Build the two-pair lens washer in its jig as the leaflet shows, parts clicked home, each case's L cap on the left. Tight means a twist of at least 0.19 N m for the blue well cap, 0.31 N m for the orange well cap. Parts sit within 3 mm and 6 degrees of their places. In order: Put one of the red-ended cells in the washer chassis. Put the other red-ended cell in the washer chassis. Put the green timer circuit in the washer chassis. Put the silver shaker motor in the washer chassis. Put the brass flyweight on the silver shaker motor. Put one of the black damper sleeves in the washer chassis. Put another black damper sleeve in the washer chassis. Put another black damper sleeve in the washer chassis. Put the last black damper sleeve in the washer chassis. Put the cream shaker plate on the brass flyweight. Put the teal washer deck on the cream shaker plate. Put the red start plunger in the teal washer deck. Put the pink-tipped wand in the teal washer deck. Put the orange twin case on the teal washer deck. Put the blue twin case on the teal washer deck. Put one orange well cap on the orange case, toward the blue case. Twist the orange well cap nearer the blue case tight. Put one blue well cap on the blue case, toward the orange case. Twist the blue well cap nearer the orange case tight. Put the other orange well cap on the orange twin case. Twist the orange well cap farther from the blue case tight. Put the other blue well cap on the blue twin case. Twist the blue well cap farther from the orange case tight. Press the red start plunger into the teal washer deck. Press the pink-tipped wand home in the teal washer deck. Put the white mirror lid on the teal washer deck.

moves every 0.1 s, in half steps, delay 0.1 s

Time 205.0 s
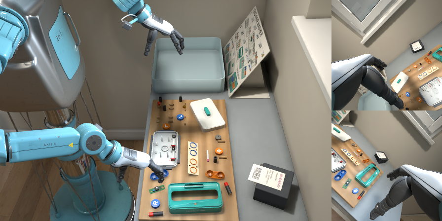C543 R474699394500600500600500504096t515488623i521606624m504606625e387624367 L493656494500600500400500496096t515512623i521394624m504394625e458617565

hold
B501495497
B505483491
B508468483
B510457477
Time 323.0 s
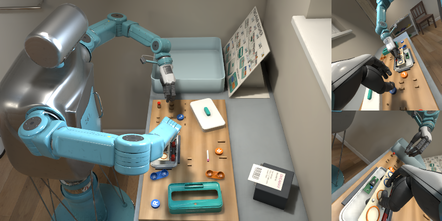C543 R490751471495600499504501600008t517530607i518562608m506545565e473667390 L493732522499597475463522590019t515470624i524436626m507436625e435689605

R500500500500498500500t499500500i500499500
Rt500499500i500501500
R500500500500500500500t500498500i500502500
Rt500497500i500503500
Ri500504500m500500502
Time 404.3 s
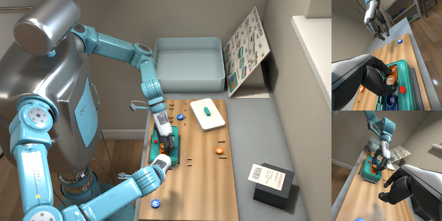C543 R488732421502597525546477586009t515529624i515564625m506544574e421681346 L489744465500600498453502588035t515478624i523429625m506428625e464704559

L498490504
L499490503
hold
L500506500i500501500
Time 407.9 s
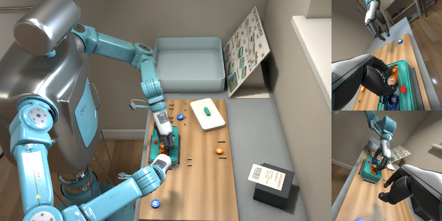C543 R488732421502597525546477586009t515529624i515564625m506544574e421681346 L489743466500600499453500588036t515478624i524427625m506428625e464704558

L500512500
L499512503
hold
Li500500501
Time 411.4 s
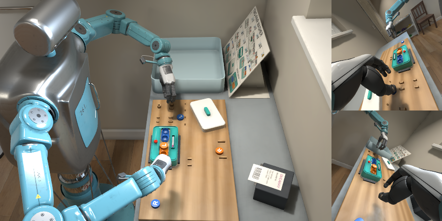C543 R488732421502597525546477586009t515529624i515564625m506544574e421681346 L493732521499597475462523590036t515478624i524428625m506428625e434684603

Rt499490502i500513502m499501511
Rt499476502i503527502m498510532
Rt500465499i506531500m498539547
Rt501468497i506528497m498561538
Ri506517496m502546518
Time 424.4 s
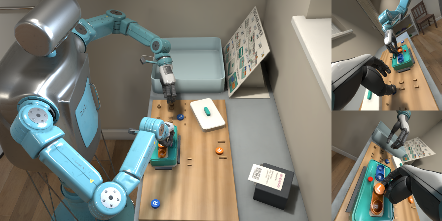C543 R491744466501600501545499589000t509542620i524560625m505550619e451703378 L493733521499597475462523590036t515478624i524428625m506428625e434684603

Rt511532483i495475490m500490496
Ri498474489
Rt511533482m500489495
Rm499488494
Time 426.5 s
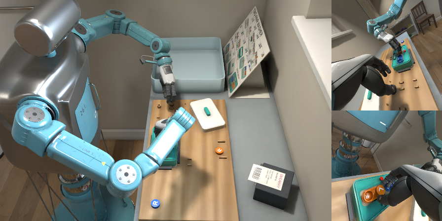C543 R490741466500600501435499576034t515523625i524571625m507571625e466694396 L493732521499597475462523590036t515478624i524428625m506428625e434684603

R498520501
R500520500
R502514499
R500508500
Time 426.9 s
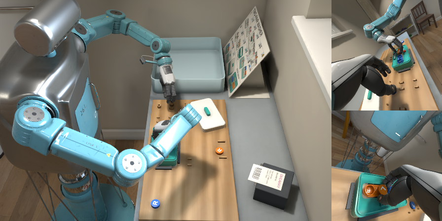C543 R489744466499600500422499563033t516523625i524571625m507571625e466695400 L493732521499597475462523590036t515478624i524428625m506428625e434684603

Rt499500500
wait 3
Ri500499500
hold
Rt499505500i500495500m500496500
hold
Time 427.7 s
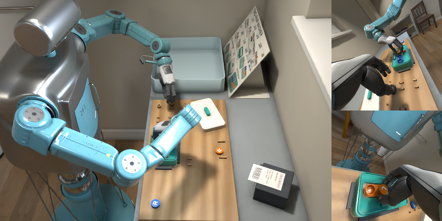C543 R489744466500600500422500563033t516523625i524571625m507571625e466695399 L493732521499597475462523590036t515478624i524428625m506428625e434684603

Rt499506500i499500500m500496501
Rt499507499m500501500
Rt499507500
Rt499507500
hold
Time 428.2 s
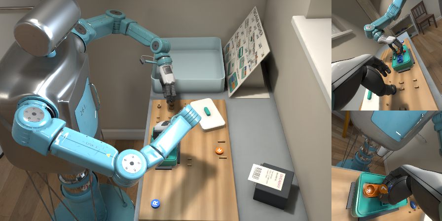C543 R489744466500600500422500563028t516527626i523571626m507570625e466695399 L493732521499597475462523590036t515478624i524428625m506428625e434684603

Rt500509497i500496499m500496499
Rt502525491i499487497m499488496
Rt504539481i498479493m499481492
R500502500500510500500t505542478i497476492m499479491
R499502498500530500500e490502471
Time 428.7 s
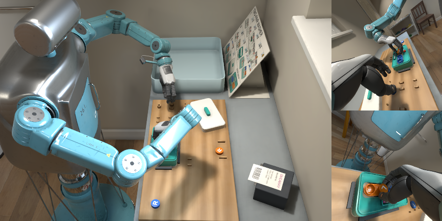C543 R489745466500600500423500564022t515531624i524570625m506568625e466695399 L493732521499597475462523590036t515478624i524428625m506428625e434684603

R499502498500544500500m499479491
R499502498500550500500t508540479
R498502501500552500500t511540479
R500502500500552500500
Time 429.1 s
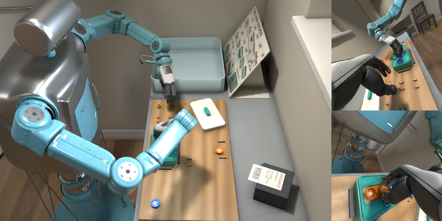C543 R489745465500600500447500585020t509533623i525568625m505568625e462697390 L493732521499597475462523590036t515478624i524428625m506428625e434684603

R500502500502542499500
R501500502502524499500t517539479
R501500502t520539479i495479492
hold
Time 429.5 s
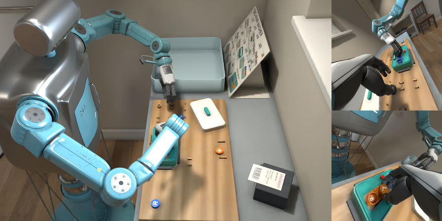C543 R489745465500600501468499595019t505533623i526567625m505567625e459698385 L493732521499597475462523590036t515478624i524428625m506428625e434684603

Rt521539479i495478492
Rt522540478
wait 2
R501502502500520500500t521541477m500479490
R501502502500534500500
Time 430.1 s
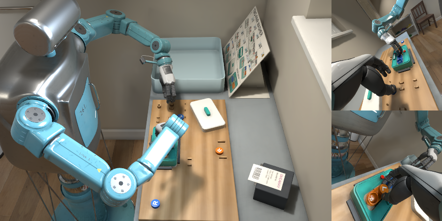C543 R489745465500600500469499595020t508532623i526567625m505568625e458698384 L493732521499597475462523590036t515478624i524428625m506428625e434684603

R501500502500526500500
Rt523541476i495477491
R499502503
Ri495474489m500483492
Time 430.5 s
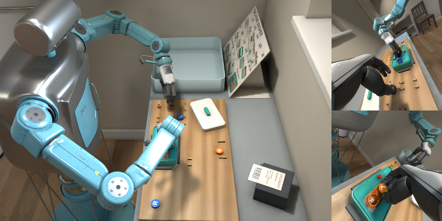C543 R490744465500600501483499598019t511533624i526569625m505564624e457698383 L493733521499597475462523590036t515478624i524428625m506428625e434684603

hold
R492504503498502501500t518540477i494472489m500486494
hold
R491502501
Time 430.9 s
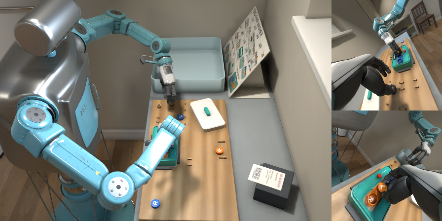C543 R490744465500600500484500599017t513533623i527569625m505562623e458698383 L493732521499597475462523590036t515478624i524428625m506428625e434684603

R491504501499494503500i493471488m501488495
R494504502499466503500
R494504502498440501500t514531485i493475491m501491496
R493504500500452500500t503511497i497492498m500498499
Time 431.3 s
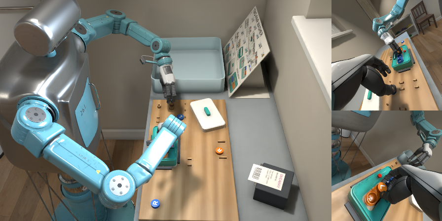C543 R490744466500600500468500595017t517533624i527570625m505560623e461697388 L493732521499597475462523590036t515478624i524428625m506428625e434684603

Rt496500500i501499500m499502500
R492504498499496503500t496499500i502500500m499504501
Rt498499500i501501500m500504501
R494500499t499498500i500501500m500504501
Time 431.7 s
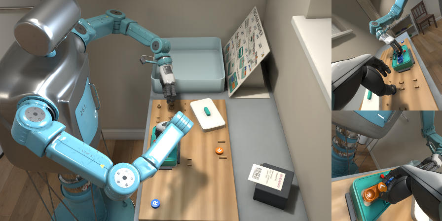C543 R490744466500600500454500589021t514531624i527572626m504561623e461697389 L493732521499597475462523590036t515478624i524428625m506428625e434684603

R494496499t499498499i500502499m500505500
R496490498t500492499i499503499m501509501
R497486499500496500500t501491500i498502500m501511502e506486498
R500490500500476500500t501494501i497499501m502507502
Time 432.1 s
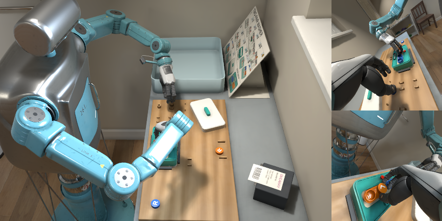C543 R489743466499600500454500589031t513526623i527575625m505569624e462696389 L493732521499597475462523590036t515478624i524428625m506428625e434684603

R502496499500456500500t501498501i498497500m501501501
R501500502500446500500t501501501i499496500m501497501
R501500502500448500500t501501500i499497500m501497500
R500506500500468500500
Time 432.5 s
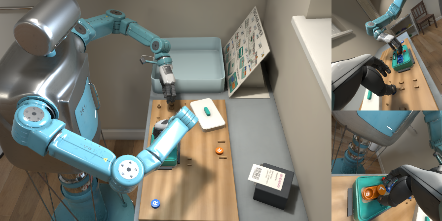C543 R489742466500600500429499570035t515522625i524572625m506572626e466694398 L493732521499597475462523590036t515478624i524428625m506428625e434684603

R500512500
R499516498
R500512500
R500506500500500500500
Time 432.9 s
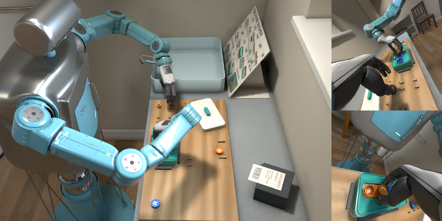C543 R489744466500600500422499563033t516523624i524571626m507571625e466694399 L493732521499597475462523590036t515478624i524428625m506428625e434684603

hold
hold
hold
Rt499500500
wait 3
Rt499501500
Rt499504500i500494500m500495500
hold
Rt499505500i500499500m500495500
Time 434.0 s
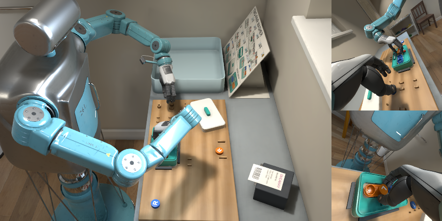C543 R489744466500600500422499563030t516524624i524569626m507569625e466694399 L493732521499597475462523590036t515478624i524428625m506428625e434684603

Rt500501500m500502500
Rt501517495i499489497m499492497
Rt503533487i498480494m499483493
Rt506544478i496473490m499476489
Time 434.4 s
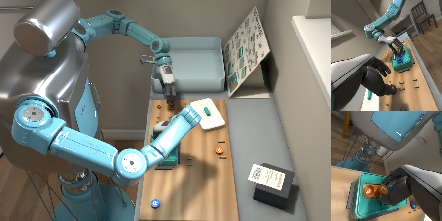C543 R489745466500600500422499563024t515528624i524567625m506567625e466694399 L493732521499597475462523590036t515478624i524428625m506428625e434684603

Ri496475490m499478489
R499502498500510500500t506543478i496474490
R501502497500526500500t506544477i497475490
R499502498500538500500m497478489
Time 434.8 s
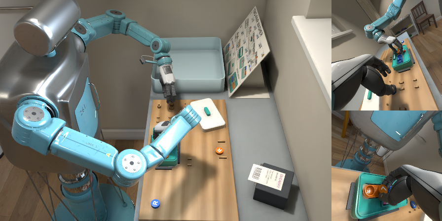C543 R489745466499600500426499567022t514528624i525566625m507565625e465695397 L493732521499597475462523590036t515478624i524428625m506428625e434684603

R499502498499542498500
R500502500499542498500
R500502500500544500500e484504462
R500502500500534500500t514541478i496474489m505482491
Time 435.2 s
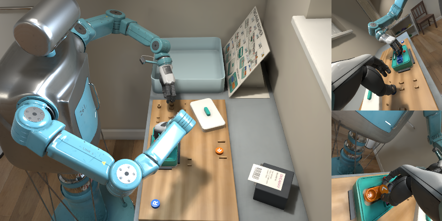C543 R489745465500600500449500586018t508530623i524566625m500562623e461697389 L493732521499597475462523590036t515478624i524428625m506428625e434684603

R500502500500518500500
hold
hold
Rt515540479i491474489
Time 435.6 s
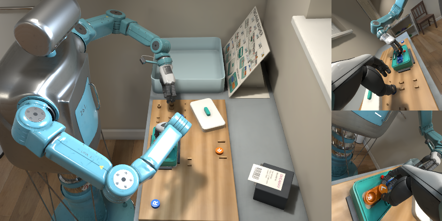C543 R489745466500600500459499591018t509531623i529565625m504563624e461697387 L493732521499597475462523590036t515478624i524428625m506428625e434684603

R497502499
Rt516541478i493472488
Ri501472489m500482491
Rm500485493
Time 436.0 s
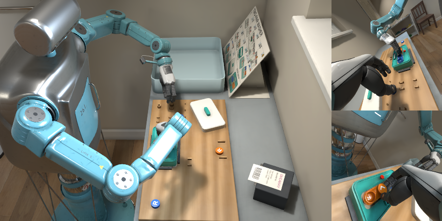C543 R490744466500600501460499592015t514532623i523567626m505556622e461697388 L493733522499597475462523590036t515478624i524428625m506428625e434684603

Rt510540478i492468486m500497499
Rt509537480i487467485m500499500
hold
hold
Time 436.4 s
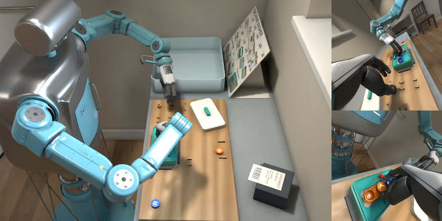C543 R490744466500600501461500592009t515534622i527569626m505547617e461697387 L493732521499597475462523590036t515478624i524428625m506428625e434684603

R489506498498514501500
R489506498498528501500
R490506499501520502500t512536480
R490506499501508502500
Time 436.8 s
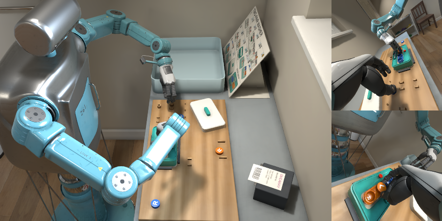C543 R490744465501600500472500596009t513534622i527569626m505547617e459697385 L493732521499597475462523590036t515478624i524428625m506428625e434684603

hold
hold
hold
hold
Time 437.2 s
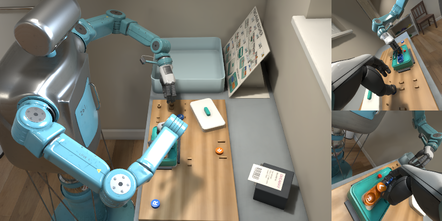C543 R490744465501600501474499596009t513534622i526569626m505547617e459697384 L493733521499597475462523590036t515478624i524428625m506428625e434684603

hold
hold
Rt514536480m500498499
hold
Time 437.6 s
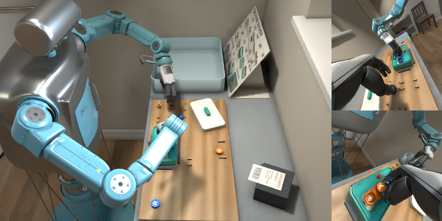C543 R490744465501600501474499596009t513534622i526569626m505547617e459697384 L493732521499597475462523590036t515478624i524428625m506428625e434684603

Rt513530486i494471489
R491504501t505512496i497489497m500501500
R490502499498498501500t500499500i500501500
Rt500499500m500502501
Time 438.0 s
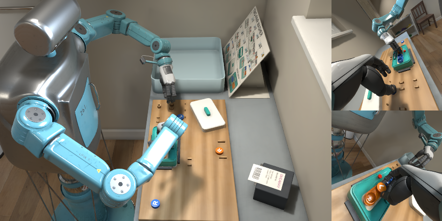C543 R490744465500600501474499596009t513533622i526570626m505546616e459697384 L493733521499597475462523590036t515478624i524428625m506428625e434684603

R493502500t500499500i500501500m500503501
Rt501499500i500501500m500504502
Rt501498500i500502500m500505502
R494492502t502491501i499505499m501518506
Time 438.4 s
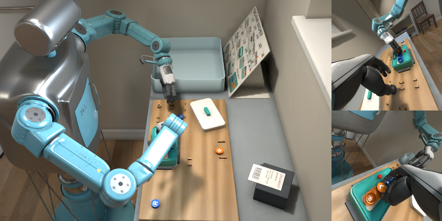C543 R490744465501600500473500596013t512531622i526572626m505546615e459697384 L493732521499597475462523590036t515478624i524428625m506428625e434684603

R494480502499496503500t503489502i498504499m501526509
R497482502498468501500t502492501i498501499m502529509
R500494500500436500500t501498501i499497500m502520506
R504498502500420500500i499495500m500503502
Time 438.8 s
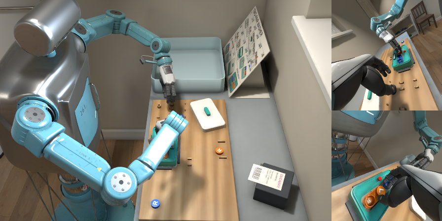C543 R489741465500600500458500591038t515522624i524576625m506574625e462695389 L493732521499597475462523590036t515478624i524428625m506428625e434684603

R501500502500422500500m500495500
R499510503500448500500m499493499
R500520500500480500500
R501520497
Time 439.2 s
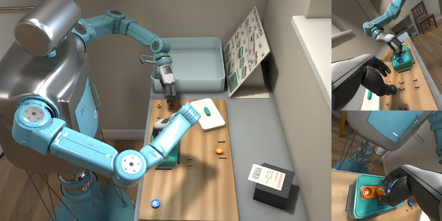C543 R489742466500600500422500563034t515523624i524571625m506572625e466694399 L493732521499597475462523590036t515478624i524428625m506428625e434684603

R499518498500500500500
R500518500
R500518500
hold
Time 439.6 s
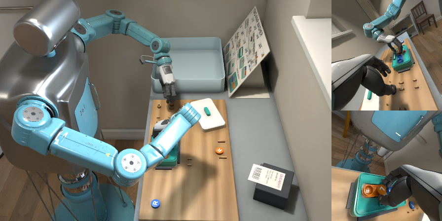C543 R489743466501600500422501563033t515523624i524571625m506571625e466694399 L493732521499597475462523590036t515478624i524428625m506428625e434684603

Rt500499501
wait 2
R499506498t500497501i500501500m500501500
R499496498e503492498
Rt500496501
Rt500498500
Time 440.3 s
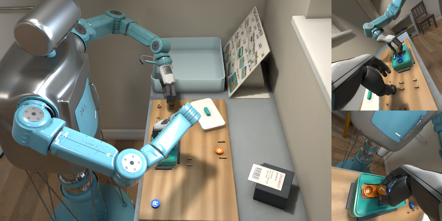C543 R489742466500600500422500563035t515521625i524572625m506572625e467693399 L493733521499597475462523590036t515478624i524428625m506428625e434684603

R500504500t500500499
R500510500t500502500
R500514500t500501500
R500514500t500501500
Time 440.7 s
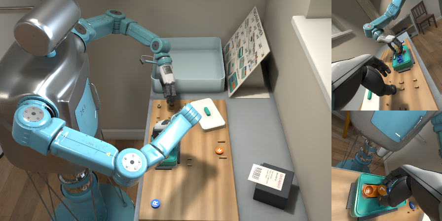C543 R489744465500600500422500563036t515521624i524572625m506572625e466694399 L493732521499597475462523590036t515478624i524428625m506428625e434684603

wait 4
Rt499500500
hold
hold
Rt499504500i500498500m500498500
Rt500512498i500494499m500495499
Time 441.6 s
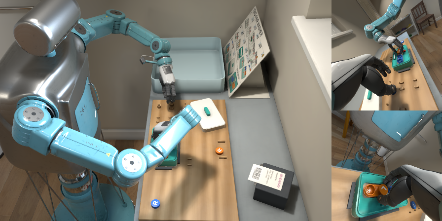C543 R489745465500600500422500563035t516522624i524572625m506572625e466694399 L493732521499597475462523590036t515478624i524428625m506428625e434684603

Rt501519495i499490498m500491497
Rt499499500i501500500m500501500
R499502498t500504500i499497500m500498500
Rt502522493i498488497m500489497
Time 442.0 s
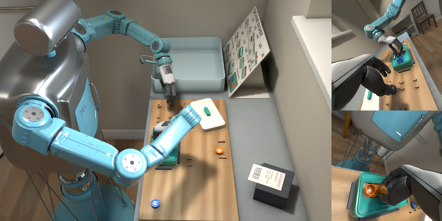C543 R489745465500600500422500563027t515527624i524569625m506569625e466694399 L493732521499597475462523590036t515478624i524428625m506428625e434684603

Rt505539482i497480493m499481492
Rt506542478i497477492m499479491
R502502499500510500500t506542478i497475491m499479490
R500502500500526500500
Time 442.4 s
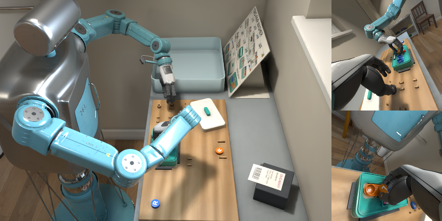C543 R489745465499600500424499565022t515531623i523568625m505566624e466694398 L493732521499597475462523590036t515478624i524428625m506428625e434684603

R499502498500538500500
R499502498500544500500
R499502498499544498500
R500502500499544498500
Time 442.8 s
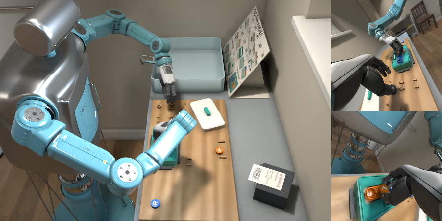C543 R489745465500600500445500584021t509531623i524567625m504567624e462696391 L493732521499597475462523590036t515478624i524428625m506428625e434684603

R500502500500536500500t514541478
hold
R502502499500506500500
Rt517541478
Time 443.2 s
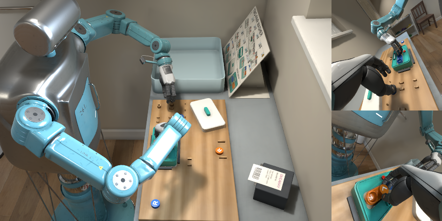C543 R489745465500600500459499591019t507532622i525566625m504566624e460697387 L493732521499597475462523590036t515478624i524428625m506428625e434684603

hold
Rt518541478
hold
Rt519541477i495476490
R500502500
R500502500500512500500
R500502500500528500500t520542477
R500502500500530500500
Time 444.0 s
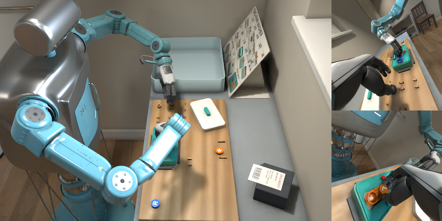C543 R489745465500600501466499594020t507531623i523567625m504566624e459698386 L493732521499597475462523590036t515478624i524428625m506428625e434684603

R500502500500518500500
R497502499t521542476m501483492
Ri498474490m501486493
hold
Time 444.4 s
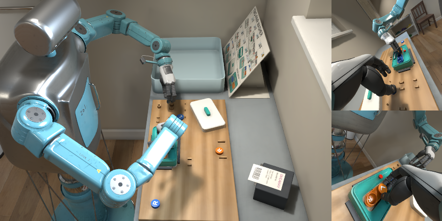C543 R490744465501600501473499596015t513533623i521569625m505557621e459698384 L493732521499597475462523590036t515478624i524428625m506428625e434684603

Rt516539477i499472489m501492497
Rt514537478i499469488m501502503
Ri499467487m501506505
hold
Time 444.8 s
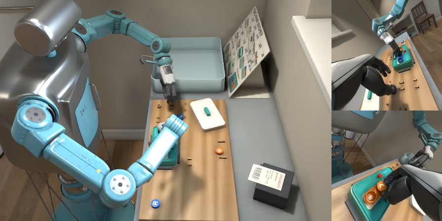C543 R490744465501600501474499597009t516537621i519570625m506551619e459698384 L493733521499597475462523590036t515478624i524428625m506428625e434684603

Rt505534481i502474491m500497498
hold
Rt504533481i504473491m500493496
hold
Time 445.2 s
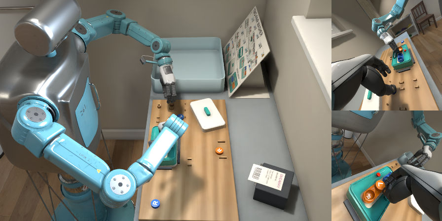C543 R491743466501600502475499597000t514547618i520564624m506551618e459698384 L493733522499597475462523590036t515478624i524428625m506428625e434684603

R482512495t507527484i500475490m499492497
Rt507528483i501475490m499491496
Rt507527484i500475490m499491496
R484510491t505517492i499482494m500497500
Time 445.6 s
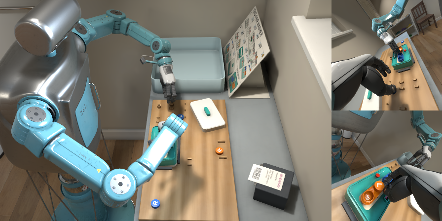C543 R491743466501600502476499597000t513547619i521563625m504551619e459698384 L493733522499597475462523590036t515478624i524428625m506428625e434684603

R486508490t503495502i501496498m502508503
R489508491497496502500t502474507i504507500m503517505
Rt500471507i502509500m502517504
Rt501467508i503509501
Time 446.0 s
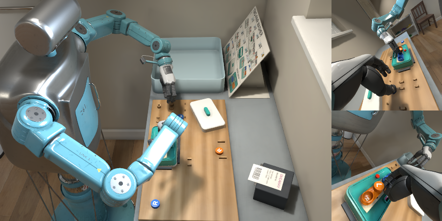C543 R490743467500600501474499597006t510545619i522567624m505565624e459697385 L493733522499597475462523590036t515478624i524428625m506428625e434684603

R492506488t506471507i502502501m501502501
R495492496t508478502i501501501m501504501e504488495
R496482498498494501500t508484501m501504501
R499484498500466500500t505490500m500503501
